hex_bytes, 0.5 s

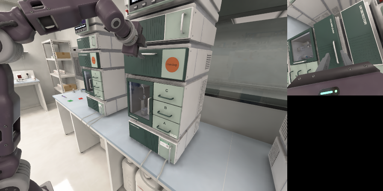R -4 -22 575, 31 29 90, 20 -95 24, 42. Camera 1429, 0 33 95, 100 0 0

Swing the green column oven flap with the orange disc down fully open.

7D380295E6A97E27849E4
